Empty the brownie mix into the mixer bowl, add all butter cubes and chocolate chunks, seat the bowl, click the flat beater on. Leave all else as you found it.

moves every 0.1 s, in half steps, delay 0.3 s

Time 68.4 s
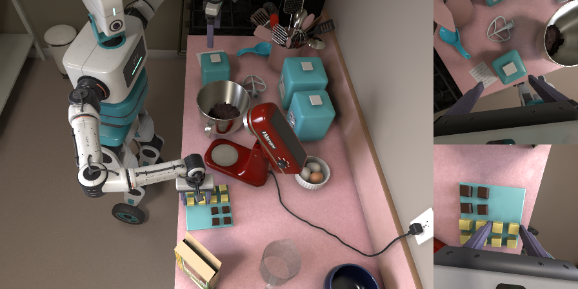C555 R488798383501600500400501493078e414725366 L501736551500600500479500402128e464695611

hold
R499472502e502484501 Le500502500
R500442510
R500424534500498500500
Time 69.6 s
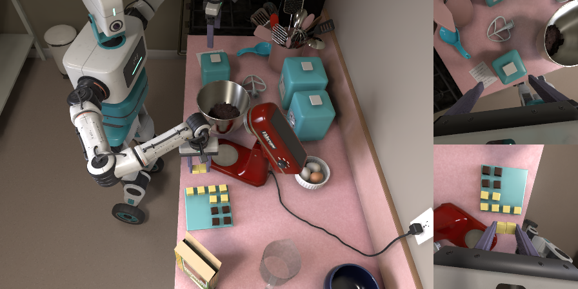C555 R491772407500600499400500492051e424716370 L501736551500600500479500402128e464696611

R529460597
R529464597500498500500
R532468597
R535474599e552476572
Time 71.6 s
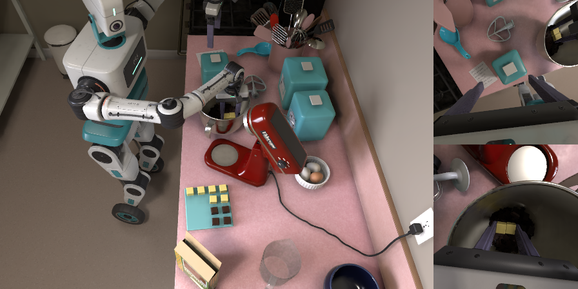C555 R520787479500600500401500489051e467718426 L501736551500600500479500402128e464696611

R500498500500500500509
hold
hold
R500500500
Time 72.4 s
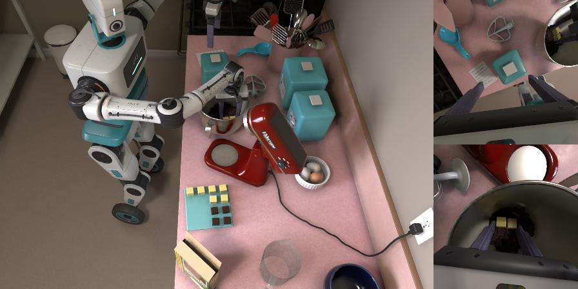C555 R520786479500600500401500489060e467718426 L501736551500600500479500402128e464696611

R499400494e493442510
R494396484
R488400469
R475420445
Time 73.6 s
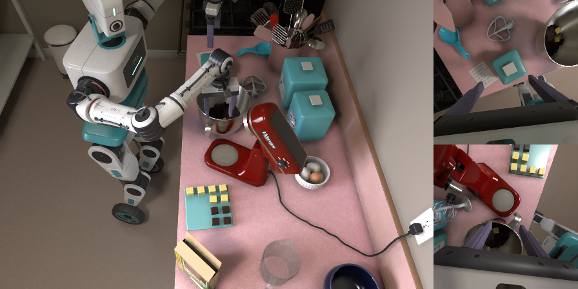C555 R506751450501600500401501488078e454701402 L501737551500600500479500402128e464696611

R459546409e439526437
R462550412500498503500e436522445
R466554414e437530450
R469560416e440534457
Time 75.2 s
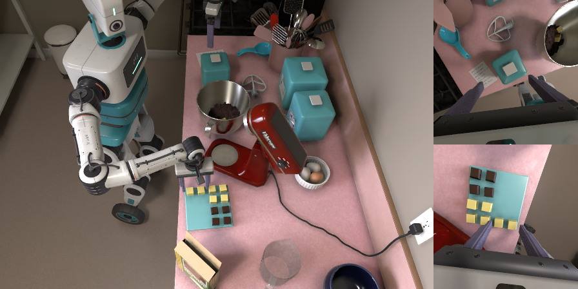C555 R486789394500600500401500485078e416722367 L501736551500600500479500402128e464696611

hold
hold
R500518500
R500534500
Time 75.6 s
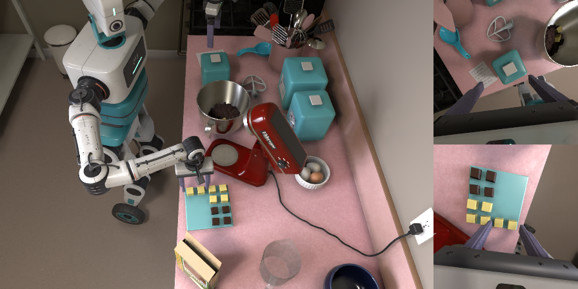C555 R486789394500600500401500485078e416722367 L501736551500600500479500402128e464696611

R500542500
R500538500
R500524500
R500508500
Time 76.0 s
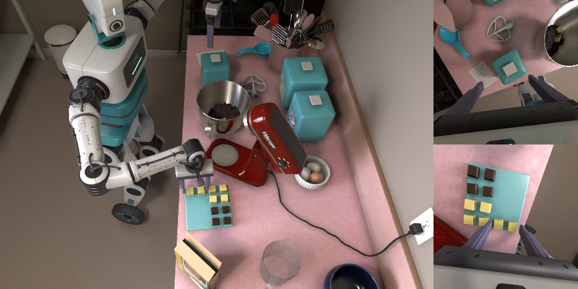C555 R486794394500600500401500485078e417723367 L501736551500600500479500402128e464696611

hold
R500500500502500501471
R500500500
R500500500500500500500
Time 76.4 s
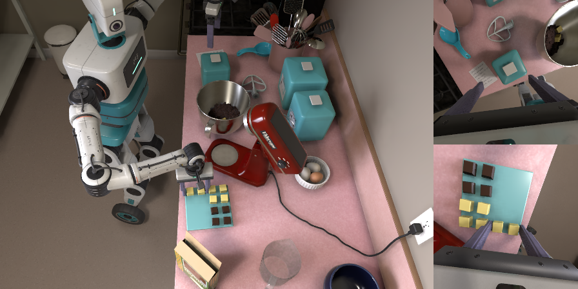C555 R486798394500600500401500485078e417725367 L501736551500600500479500402128e464696611

hold
hold
hold
hold
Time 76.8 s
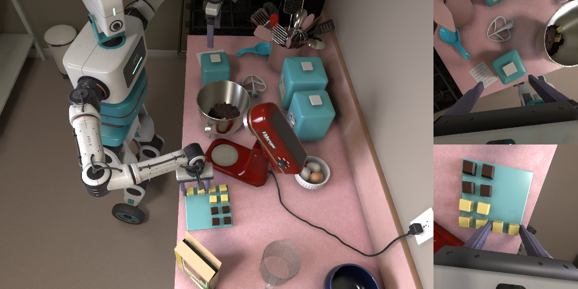C555 R486798394500600500401500485072e417725367 L501736551500600500479500402128e464696611

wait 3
R500470503
R501440508e503476502
R504418525e509468504
R505414548e526470511
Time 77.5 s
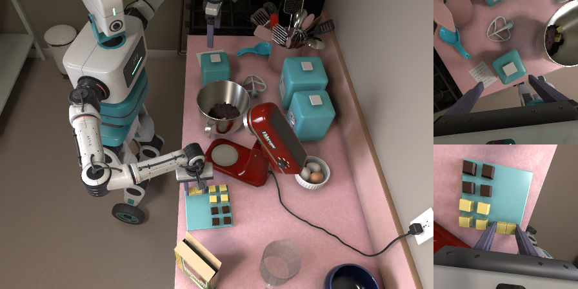C555 R486798394500600500401500485051e417725367 L501736551500600500479500402128e464696611

R509416566500502500500e539470518
R511424577e547468524
R511432584e554468531
R513436588e553464536
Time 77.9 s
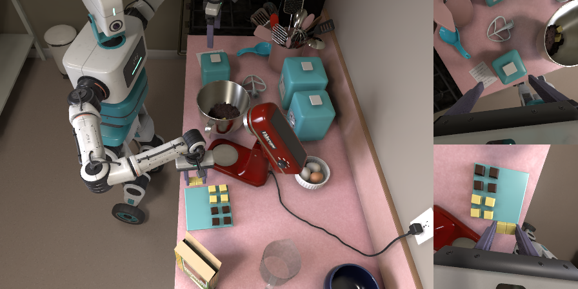C555 R487782400500600500401500485051e419719368 L501736551500600500479500402128e464695611

R515442592
R516448595502502501500
R516454598
R519458600
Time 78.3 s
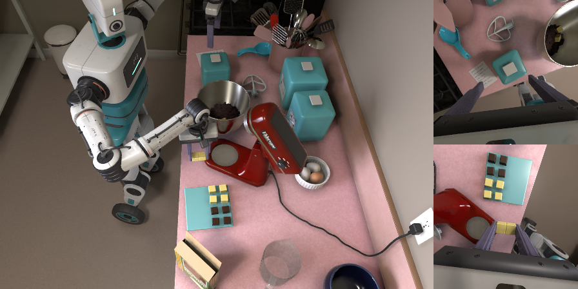C555 R490767418500600500401500486051e430712374 L501737551500600500479500402128e464696611

R521464601
R523468602500502500500
R524476603e549468579
R526484605e546472584
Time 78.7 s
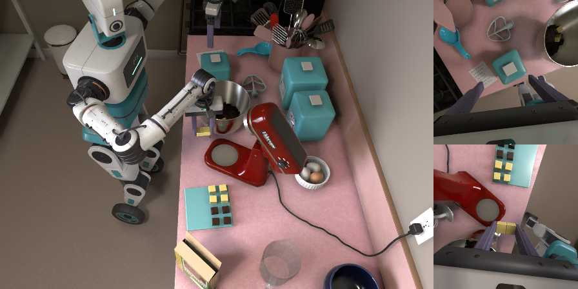C555 R493756439500600500401500487051e443705386 L501736551500600500479500402128e464696611

R529494604
R532506604501502498500
R536524597
R539544590
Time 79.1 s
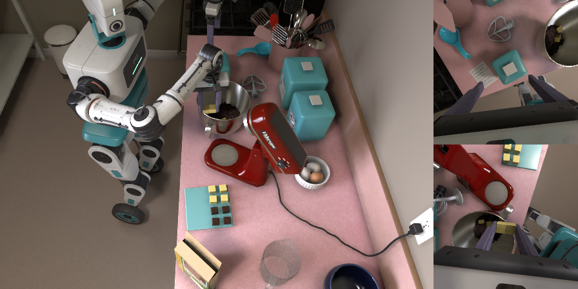C555 R499751462499600500401499488051e455699404 L501736551500600500479500402128e464695611

R542566572
R542584552
R531598529e515548528
R518604513e510546507
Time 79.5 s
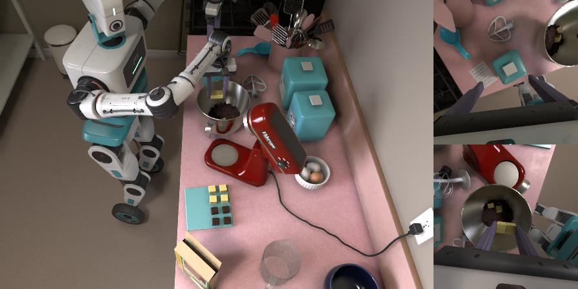C555 R506755483499600500401499489051e463701424 L501736551500600500479500402128e464695611

R509594501
R503574500
R501542498
R501514498
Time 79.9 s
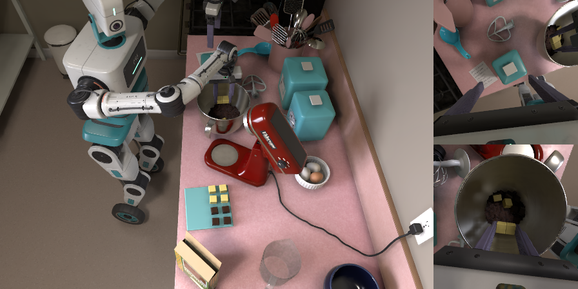C555 R513775491499600500401499489051e467711432 L501736551500600500479500402128e464695611

hold
hold
R500500500500500500509
hold
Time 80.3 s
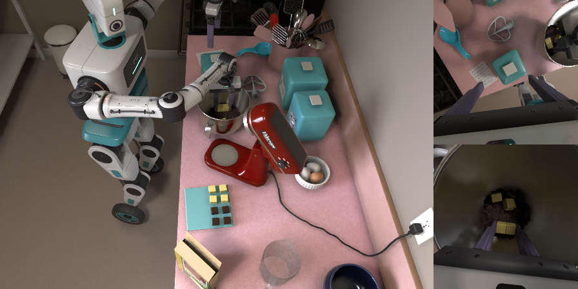C555 R513786491500600500401500489051e467716432 L501736551500600500479500402128e464695611

hold
hold
hold
R500480500
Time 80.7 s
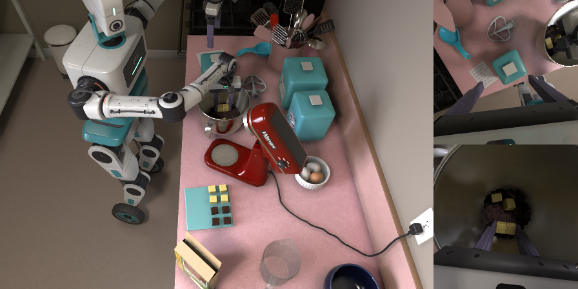C555 R513786491500600500401500489051e467716432 L501736551500600500479500402128e464695611

R500452500500500500520
R497424498
R493404495
R488398482e487444488
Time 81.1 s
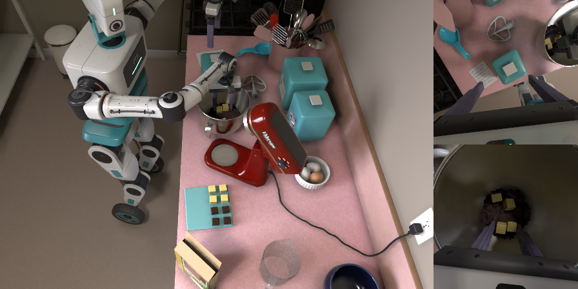C555 R513784491500600500401500489060e467716432 L501737551500600500479500402128e464695611

R478402465e482444470
R474416444e477456447
R473434424
R474452410
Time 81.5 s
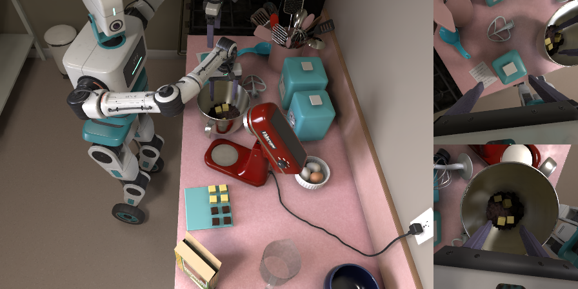C555 R512765489500600500401500489080e465706431 L501737552500600500479500402128e464696611

R478466400
R480480397
R482492394499502502500e459504419
R484500392e457504425
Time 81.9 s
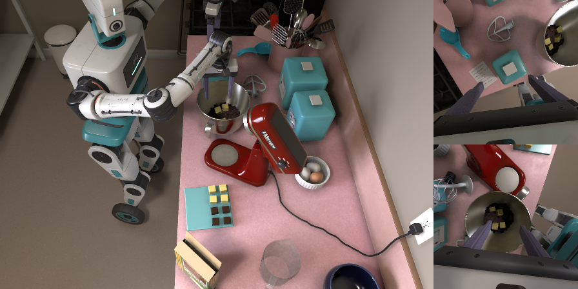C555 R506750474500600500401500489080e460699416 L501736551500600500479500402128e464696611

R486506392e455510429
R491512393
R492518394
R494522395
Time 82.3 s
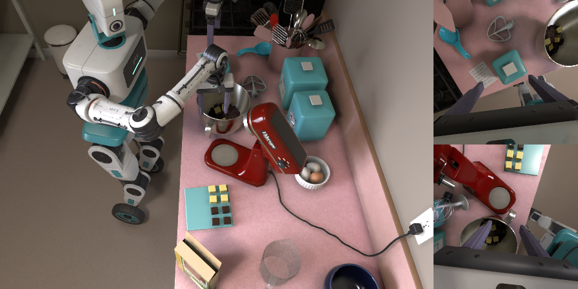C555 R502747451500600500401500490080e451699399 L501736551500600500479500402128e464696611

R496526396
R498530396
R500534397e460518464
R502538398
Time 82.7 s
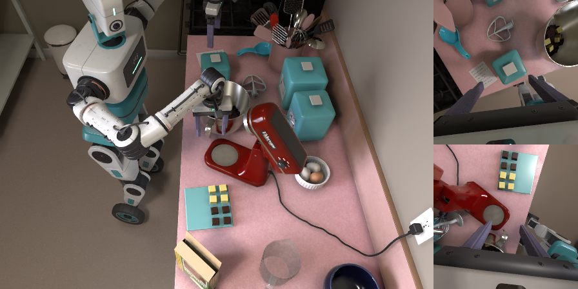C555 R500751427500600500401500490080e442704385 L501736551500600500479500402128e464696611

R505540400
R508546403
R511550405
R516556408
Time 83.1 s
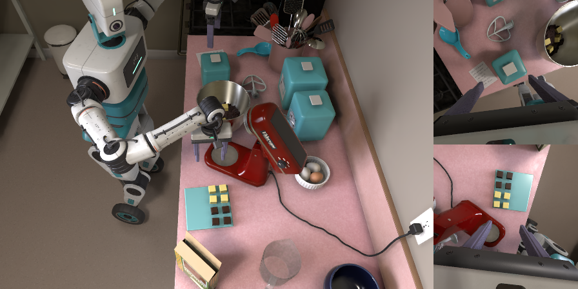C555 R500758405500600500401500490080e433709377 L501737551500600500479500402128e464696611

R520560414
R525566420498502499500e509516504
R534572428
R536568442
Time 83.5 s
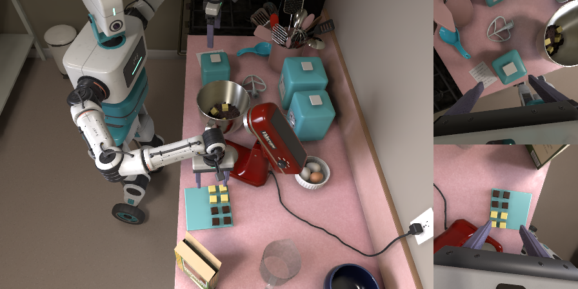C555 R502769384499600500401500490080e429715373 L501736551500600500479500402128e464696611

R535562458
R525540476
R513516492
hold
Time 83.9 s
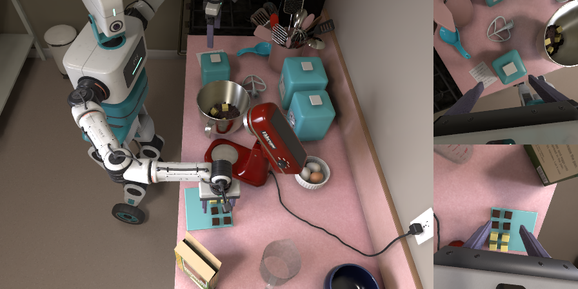C555 R508784368499600500400499491080e434720376 L501736551500600500479500402128e464696611

hold
hold
R500500500
hold
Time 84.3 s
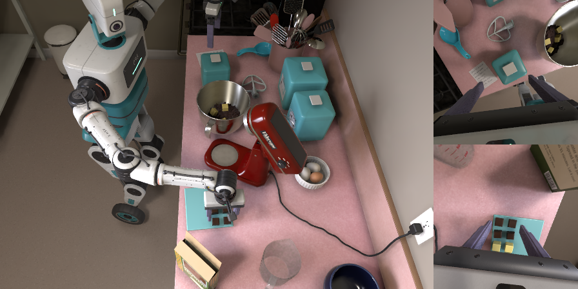C555 R512789365500600500400500491080e438722379 L501736551500600500479500402128e464696611

hold
hold
hold
hold
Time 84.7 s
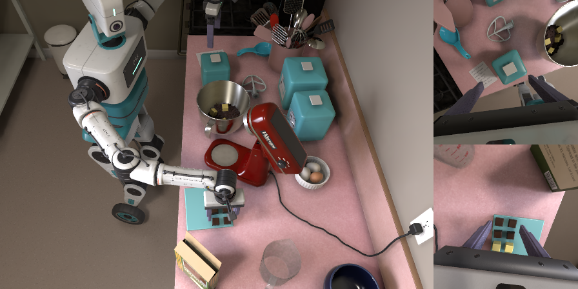C555 R512789365500600500400500491080e438722378 L501736551500600500479500402128e464696611

hold
R501516498
R501534498502500501500
R501542498
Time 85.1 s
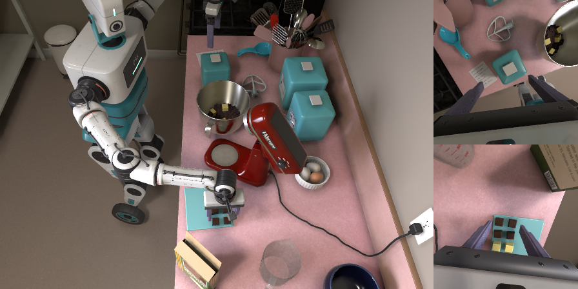C555 R512789365500600500400500491080e438722378 L501736551500600500479500402128e464696611

R500538500
R500522500
R500506500
hold
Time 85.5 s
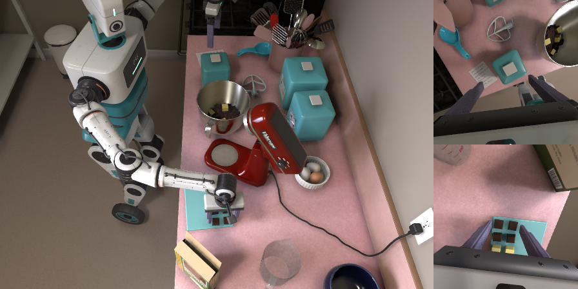C555 R512795365499600501400499491080e439725379 L501736551500600500479500402128e464696611

R500502500500500500472
hold
R500500500
hold
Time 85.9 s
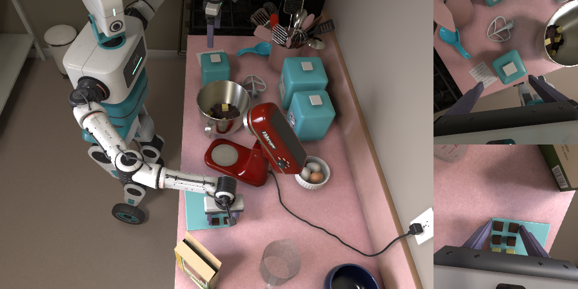C555 R512798365499600500400500491080e439726379 L501736551500600500479500402128e464696611

hold
hold
hold
hold
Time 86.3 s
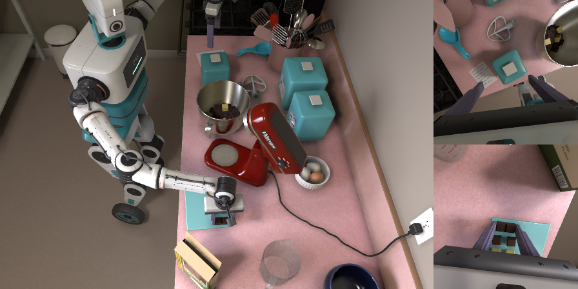C555 R512798365499600500400499491053e439726379 L501736551500600500479500402128e464696611

hold
hold
R499470502
R495440507
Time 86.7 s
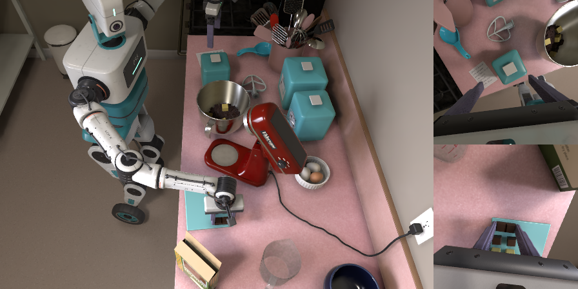C555 R512798365499600500400499491053e439726379 L501736551500600500479500402128e464696611

R487418522
R478410538e473456483
R476412557
R476422571
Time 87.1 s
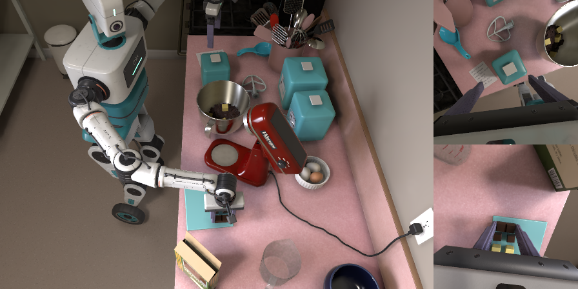C555 R512792365500600500400500491053e438724378 L501736551500600500479500402128e464696611

R479434584
R480440589
R484444594
R485448597
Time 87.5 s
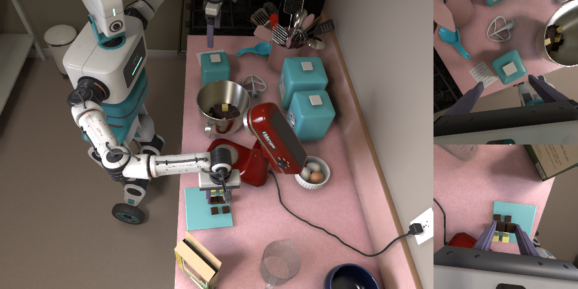C555 R507773377500600500400500491053e432715375 L501736551500600500479500402128e464696611

R488452600502498501500e517472517
R489458601e521470522
R490462603
R490468603
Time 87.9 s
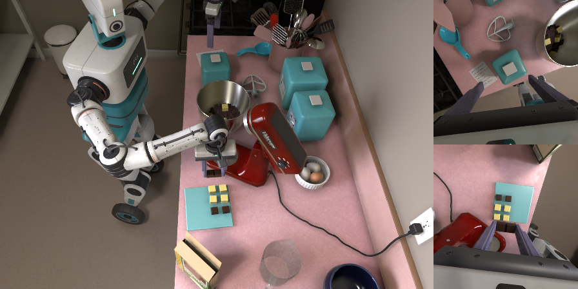C555 R503761397500600500400500491053e433711376 L501736551500600500479500402128e464696611

R493472606
R495476607
R496482608
R498488609e540478553
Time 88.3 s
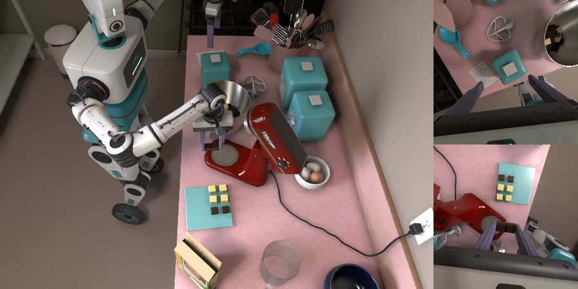C555 R501752419500600500400500490053e439705382 L501737551500600500479500402128e464696611

R502498610e538482557
R506508608e541490563
R513526603e543502567
R520544596e539512565
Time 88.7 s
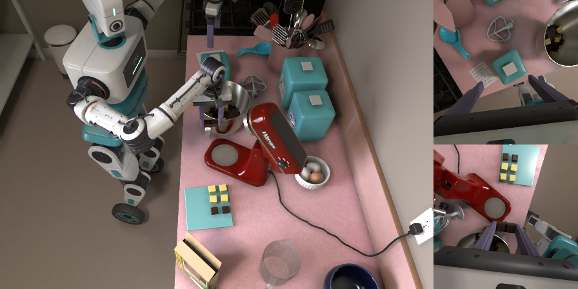C555 R500748443499600500400499490053e448701393 L501736551500600500479500402128e464695611

R528566574501498498500
R533584550
R527598527
R519604511
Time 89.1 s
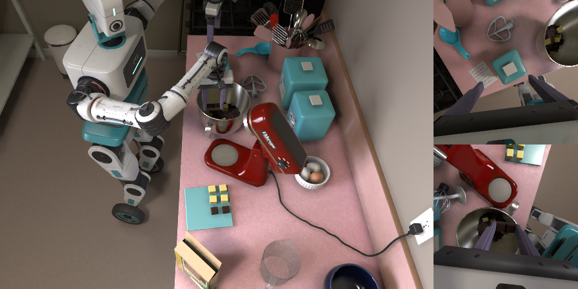C555 R502753466499600500400499490053e457701408 L501737551500600500479500402128e464696611

R510592503
R504574501e503534495
R501540498e501514496
R500514500
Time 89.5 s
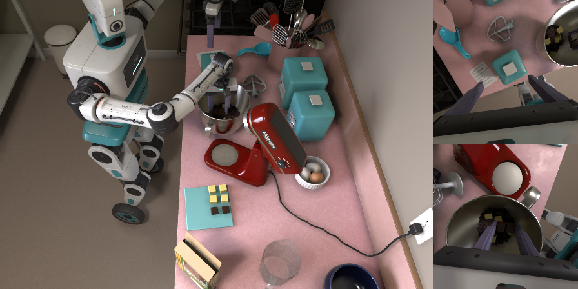C555 R508774473499600500401499489053e462711414 L501736551500600500479500402128e464696611

R500500500
hold
hold
R501498498500500500509
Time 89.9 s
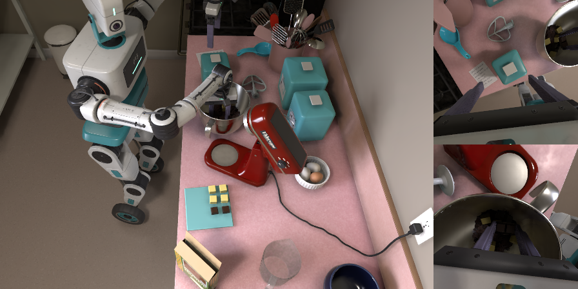C555 R509784473500600500401500489053e463716413 L501736551500600500479500402128e464696611

hold
R500500500
hold
hold
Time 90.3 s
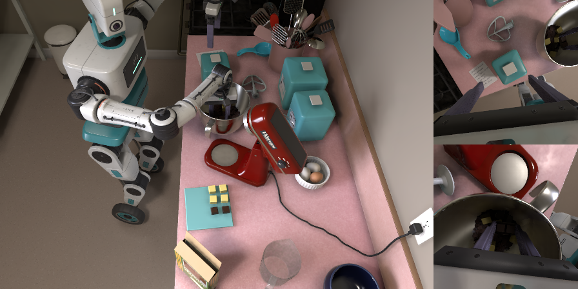C555 R509784473500600500401500489053e463716413 L501736551500600500479500402128e464696611

hold
R500496500
R500470500
R500440500500500500519
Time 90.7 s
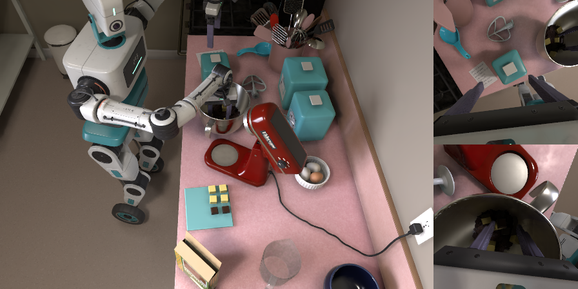C555 R509784473500600500401500489062e463716413 L501736551500600500479500402128e464696611

R500414497
R497402493
R493398483e487446498
R490402469500498500500e483446490
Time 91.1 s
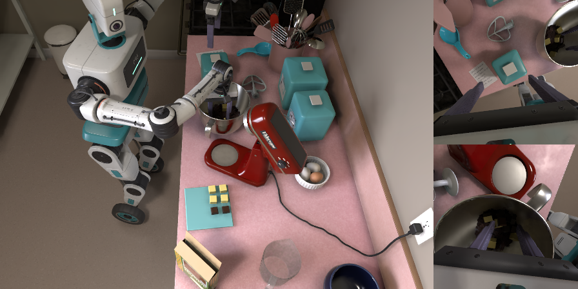C555 R509777473500600501401500489062e463713414 L501736551500600500479500402128e464696611

R487414446
R482434426500498500500
R480460407499498502500
R479480399499498502500e453482432
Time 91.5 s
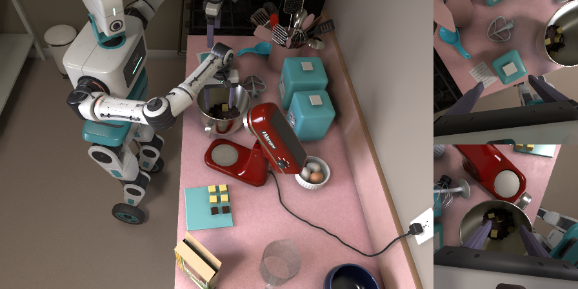C555 R507756469500600500401500489081e460702412 L501737552500600500479500402128e464696611

R481500396e447488430
R481512396500498500500e450506432
R486526396e455524436
R489532399499498502500e456526444
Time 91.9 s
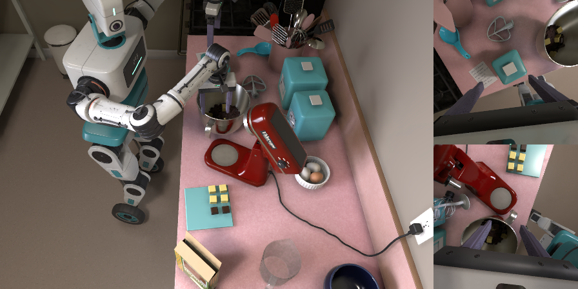C555 R503746450500600501401500487081e451698399 L501736551500600500479500402128e464695611

R491538400e457528450
R494542402e458530455
R497550404500498500500e464530462
R502554408e464528467
